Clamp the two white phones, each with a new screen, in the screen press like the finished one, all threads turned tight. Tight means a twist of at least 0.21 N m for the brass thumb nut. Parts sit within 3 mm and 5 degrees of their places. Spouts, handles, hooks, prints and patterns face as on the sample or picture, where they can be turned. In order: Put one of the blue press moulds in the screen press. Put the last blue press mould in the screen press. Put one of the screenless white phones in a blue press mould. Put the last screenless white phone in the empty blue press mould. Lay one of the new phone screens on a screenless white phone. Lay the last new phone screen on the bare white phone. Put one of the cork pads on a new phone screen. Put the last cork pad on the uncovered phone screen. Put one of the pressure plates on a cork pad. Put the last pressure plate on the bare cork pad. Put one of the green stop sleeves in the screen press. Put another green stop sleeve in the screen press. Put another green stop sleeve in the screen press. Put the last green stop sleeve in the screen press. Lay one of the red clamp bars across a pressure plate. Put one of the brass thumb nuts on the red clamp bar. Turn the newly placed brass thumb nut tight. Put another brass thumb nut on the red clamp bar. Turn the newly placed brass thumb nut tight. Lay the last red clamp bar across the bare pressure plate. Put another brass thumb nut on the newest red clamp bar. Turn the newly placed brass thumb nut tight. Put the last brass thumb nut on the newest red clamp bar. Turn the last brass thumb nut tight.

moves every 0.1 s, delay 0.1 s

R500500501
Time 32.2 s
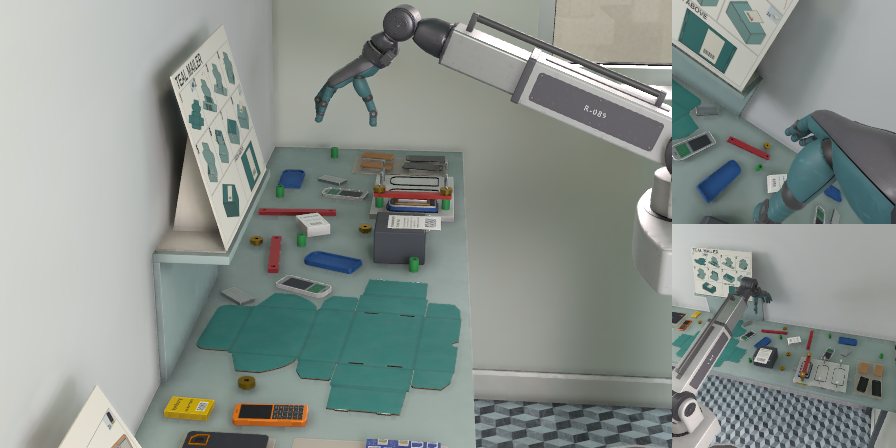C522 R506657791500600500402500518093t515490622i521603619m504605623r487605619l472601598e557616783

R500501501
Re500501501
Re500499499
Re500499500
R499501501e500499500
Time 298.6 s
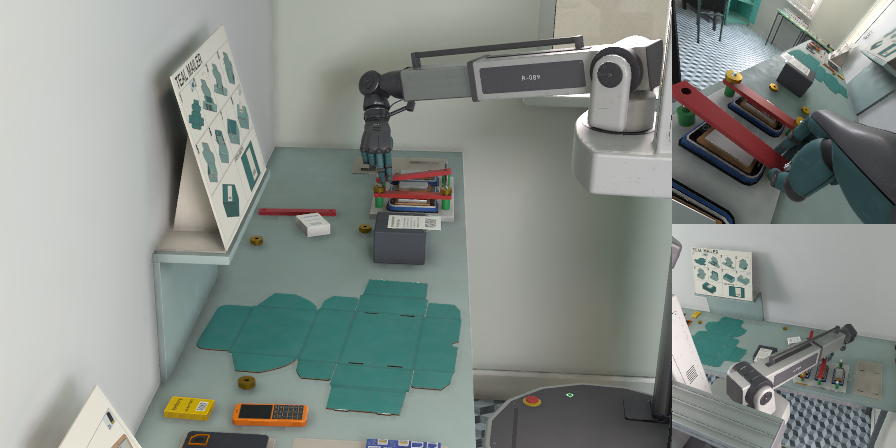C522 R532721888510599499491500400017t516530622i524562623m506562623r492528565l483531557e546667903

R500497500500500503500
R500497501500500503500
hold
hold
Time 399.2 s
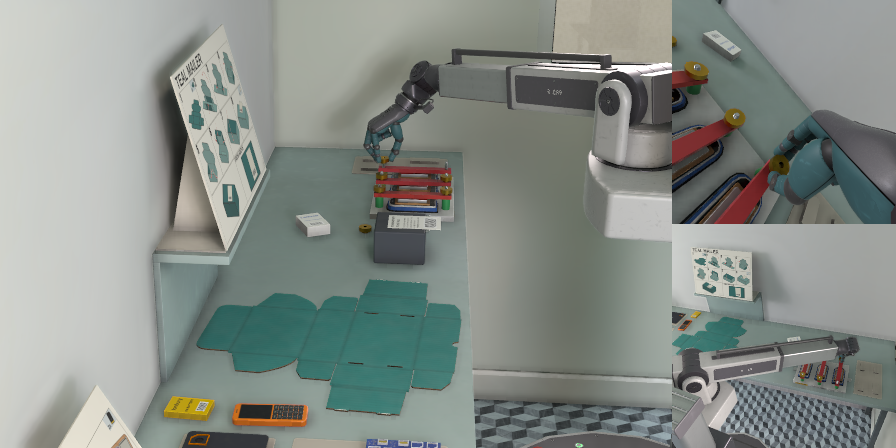C522 R531718912499600502402499482020t515526622i523560622m506563622r492528564l483531556e570664898

R499503500
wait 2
Rt501514496i499495499m500493497
Rt500504499i500499500m500498499r500500499
Rt500499500i500501500m500501500r500500501
Rr499500500
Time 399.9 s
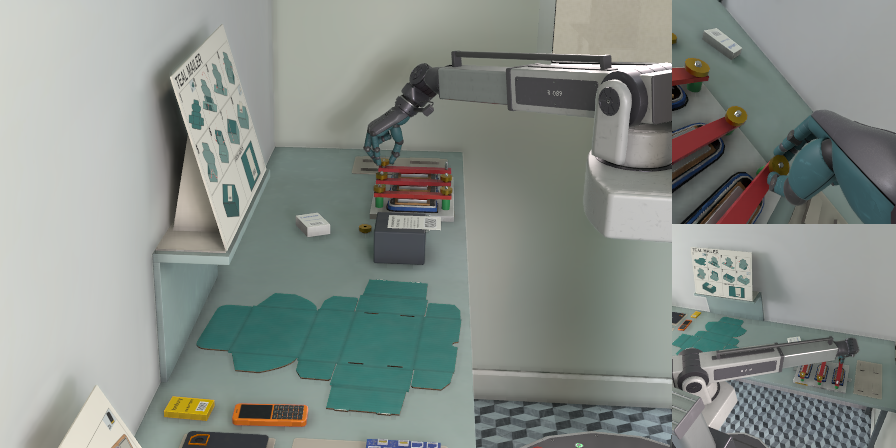C522 R531718912499600502402499482023t515524622i524560622m506563622r492528564l483531556e570665898

Ri500501500m500501500r500500499
Rt500500499i500501500m500501500r500500499
Rt500497500i500504501m500504500
Rt500494499i500509500m500508500r500500503l500501504
Rt500491500i500514500m500511500r500501506l500500505
Rt500494500i500512500m500510500l500501510
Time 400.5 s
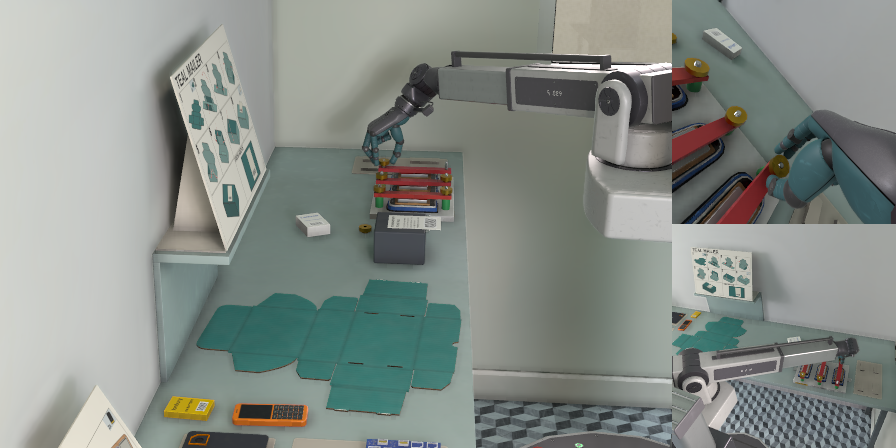C522 R531719912499600502402499482033t515520622i524567623m506569623r492528566l483531558e570665898

Rt500498500r499502509l500500505
Rt500502500l500501507
Rr499502505l500501506
Rr500501503
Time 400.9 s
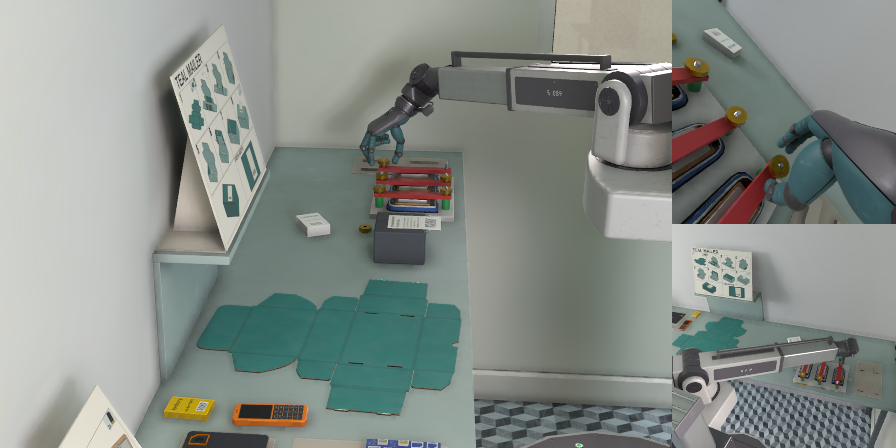C522 R531719912499600502402499482045t515517622i524577623m506577623r491530576l482531567e570665898

hold
Rt500501500l500501502
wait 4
R500500500
hold
hold
R498500500
R494501501499500500500
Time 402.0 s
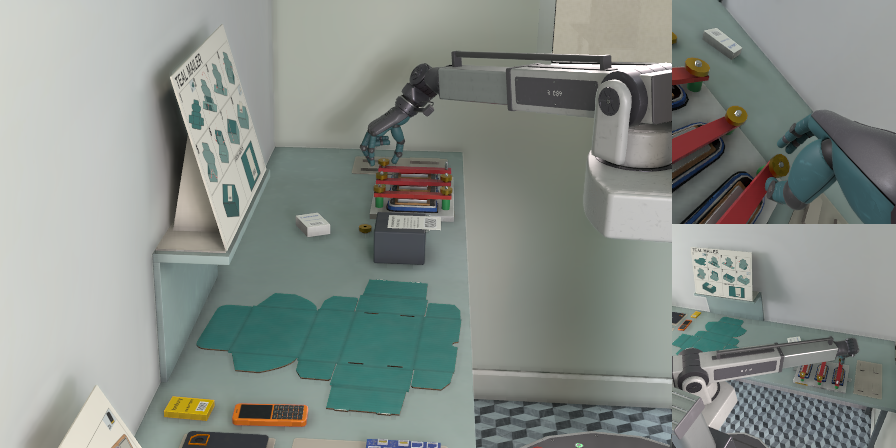C522 R531719912499600502402499482044t515518622i524577623m506577623r492531578l482532570e570665898

R490502500498500499500
R489502491
R488501483
R483500484
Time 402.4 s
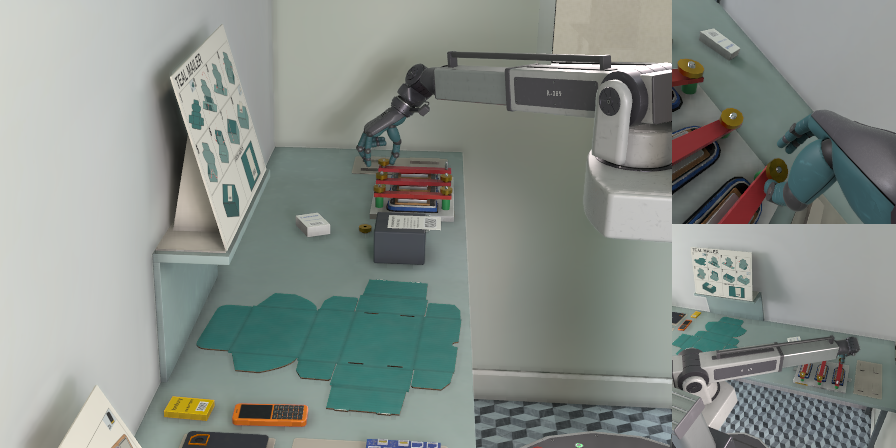C522 R528719911500600500402500483048t514514622i524577623m506577623r492531578l482532570e568665898

R477500492t501507499
R477500505t498508499
R482500516t495509499
R494500522t493506499
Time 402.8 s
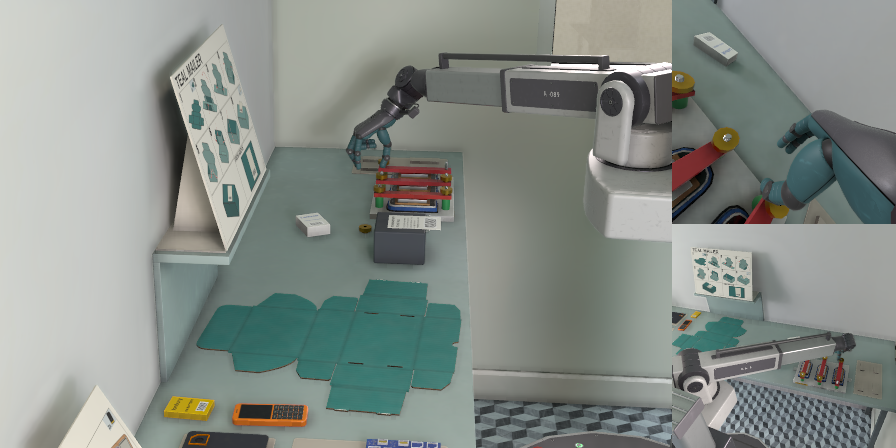C522 R521719908500600500401500483046t521516622i524577623m506577623r492531578l482532570e561665896

R506501522t492501500
R516501514t494497500
R521501504t497496501
R519501491t500496501
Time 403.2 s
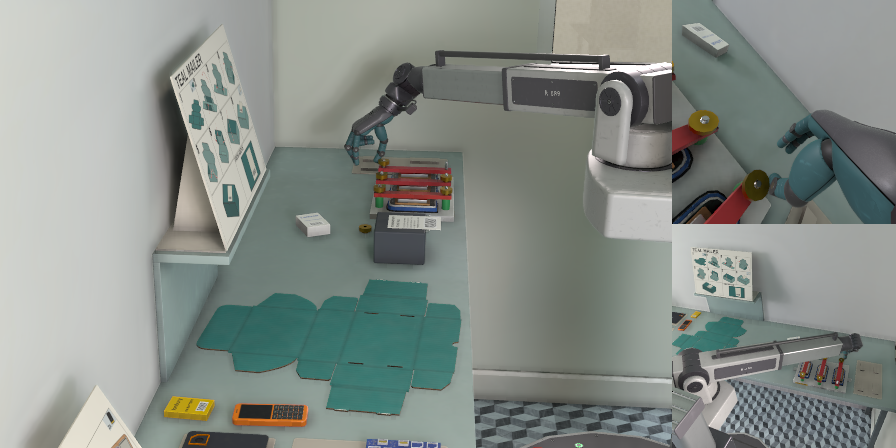C522 R522719916500600500402500483039t513523621i524577623m506577623r492531578l482532570e562666903

R512500482t503495501
R501500477t506497500
R489500478t509500500
R479500487t509505500
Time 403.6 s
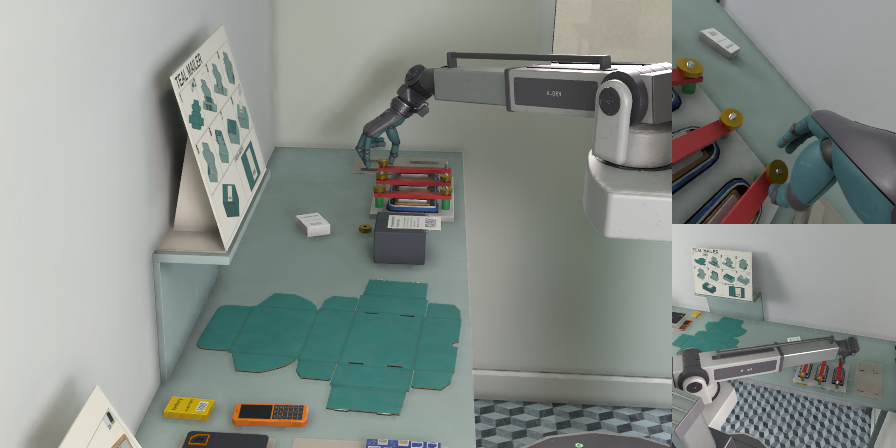C522 R528720911500600501402500482049t509513622i524577623m506577623r492531578l482532570e567666898

R474500498t505508499
R479500511t500509499
R487500519t496508499
R500500523t493505499
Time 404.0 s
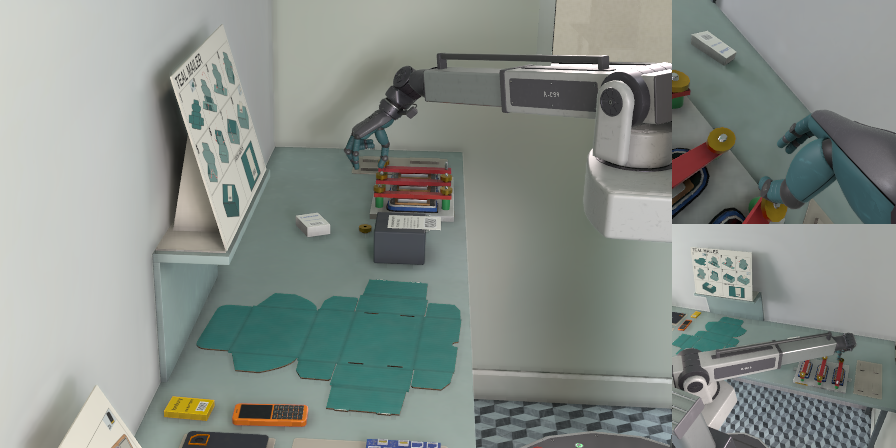C522 R520719909500600500402500483045t523517622i524577623m506577623r492531578l482532570e560666897

R511501520t491499500
R519501510t491495500
R522501498t494491501
R517501486t497489502
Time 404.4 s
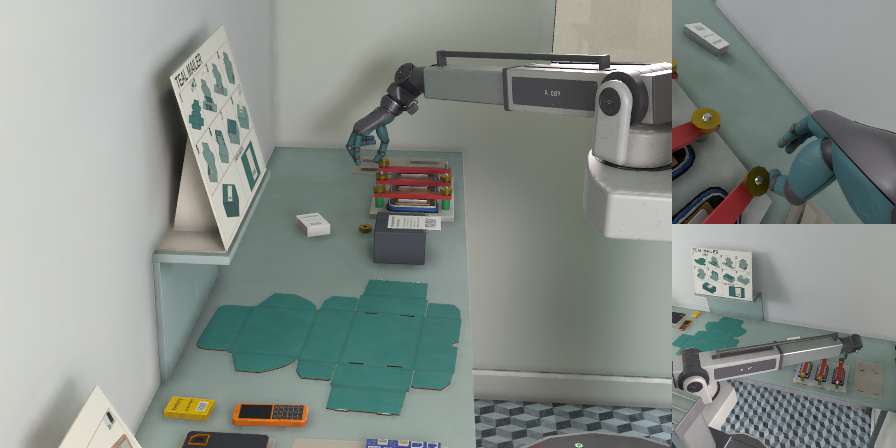C522 R524719916500600500402500483035t513527620i524577623m506577623r492531578l482532570e565666903

R508501478t501489502
R495500477t506493502
R484500481t509499501
R476500492t509503500
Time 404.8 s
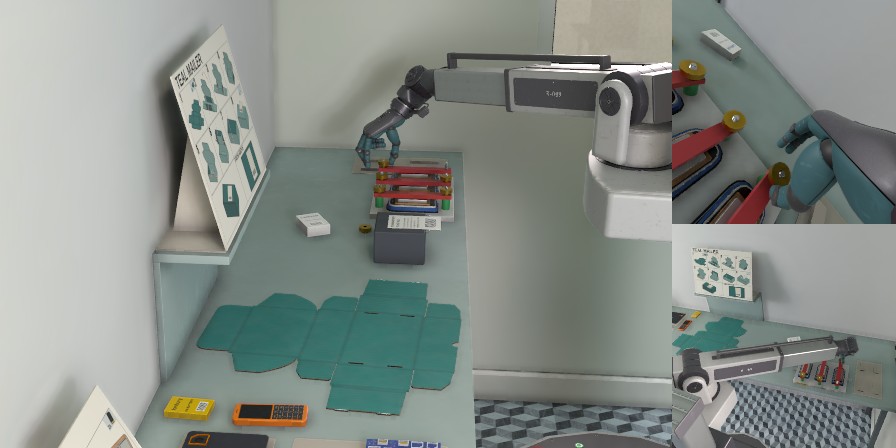C522 R528720910500600501402500482051t507511622i524577623m506577623r492531578l482532570e567666897

R475501504t505508499
R482501516t499509498
R492500523t494509498
R506501523t492504499
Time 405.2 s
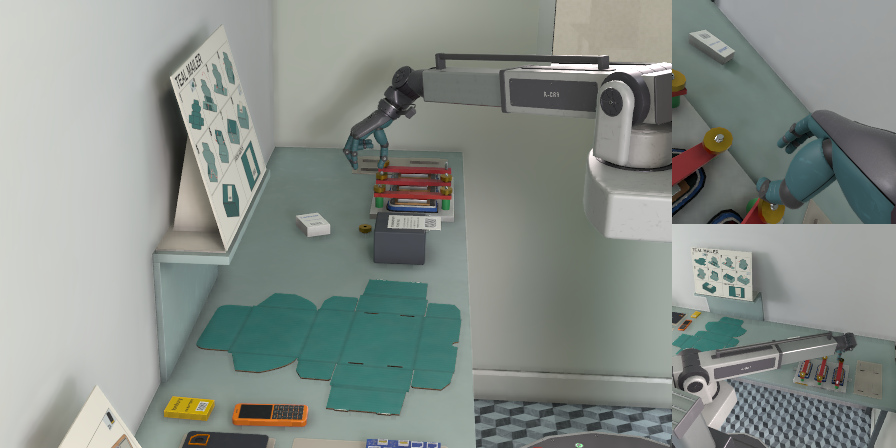C522 R519720910500600500401500483042t525520621i524577623m506577623r492531578l482532570e559666900

R516502517t490498500
R521502504t491493501
R521501492t494488502
R513500482t498488503
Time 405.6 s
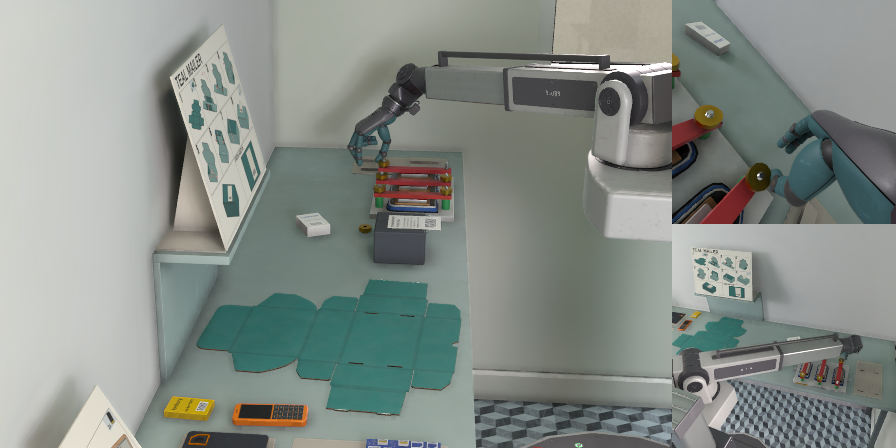C522 R524720916500600500402500483035t513527619i524577623m506577623r492531578l482532570e564666903

R502500477t503490502
R489500479t507496502
R479500485t509500501
R475500497t508506500
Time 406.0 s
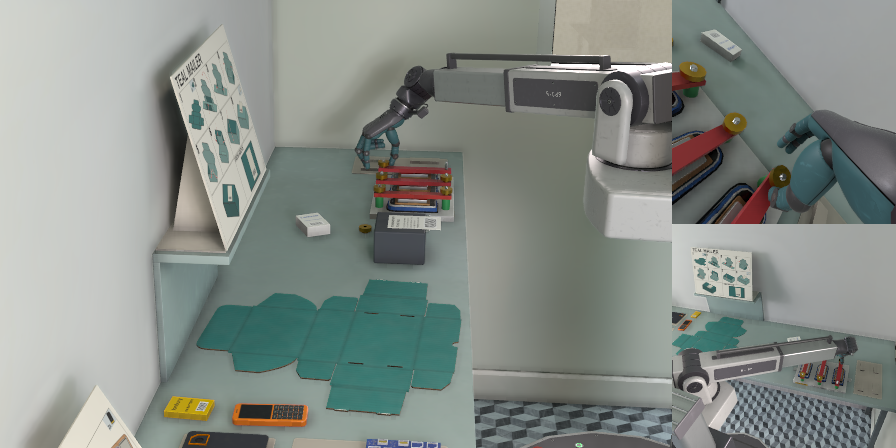C522 R527720909500600501402500483053t509509623i524577623m506577623r492531578l482532570e567666896

R477501510t502510499
R487500520t497511498
R499500524t493509498
R512501520t491503499
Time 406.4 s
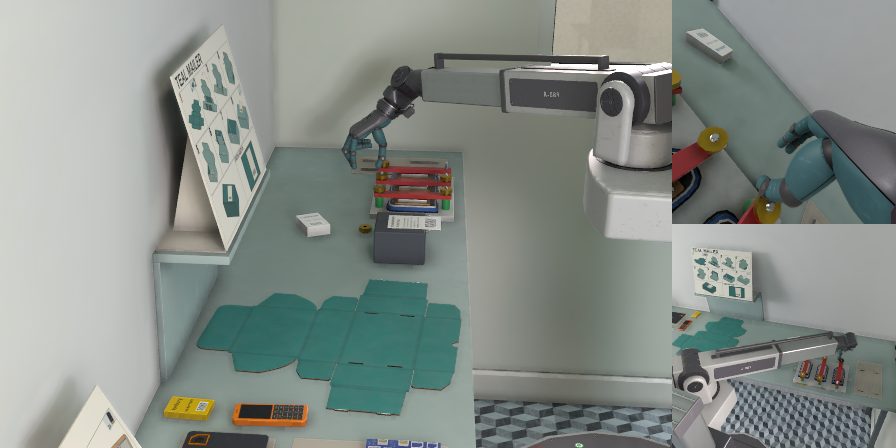C522 R519720912500600500401500483040t524522621i524577623m506577623r492531578l482532570e560666901

R519501511t489496500
R521501498t491491502
R520501489t495487502
R518501488t500487502
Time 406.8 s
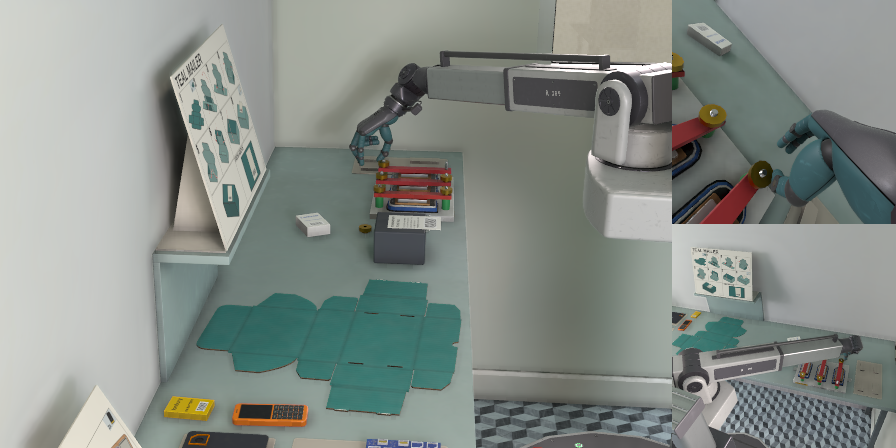C522 R526720915500600500402500483037t508525620i524577623m506577623r492531578l482532570e567666901

R515500493t506491502
R509499498t506497501
Rt504502501
hold
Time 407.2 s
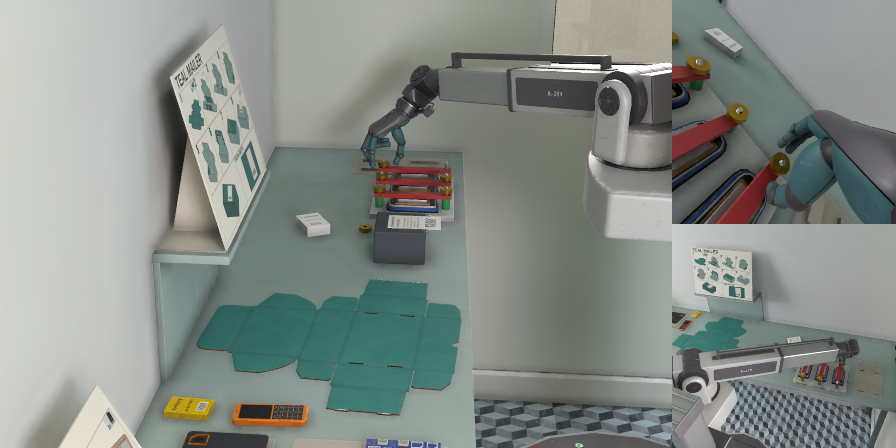C522 R532720912499600500402500483048t513514622i524577623m506577623r492531578l482532570e571666899

Rt501503500
R498500499
R492500500
R486500499
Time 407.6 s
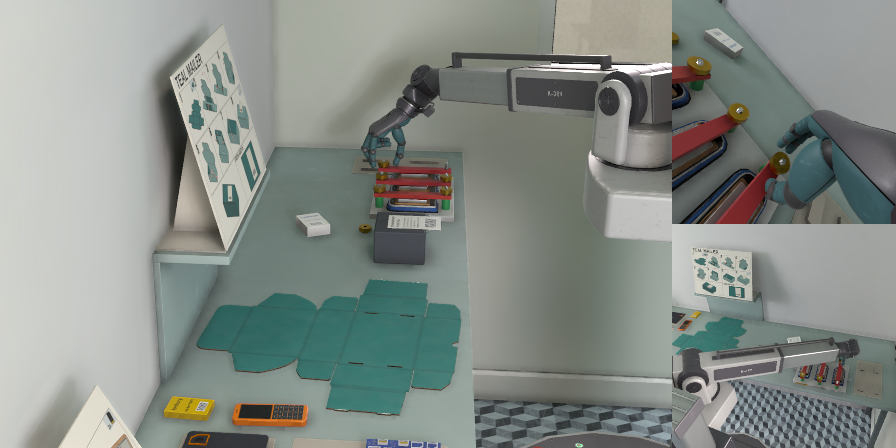C522 R531720912500600500402500483045t514517622i524577623m506577623r492531578l482532570e571666899

R486500491
R488500483499500500500
R484500484t502506500
R478501491500500500500t502509499
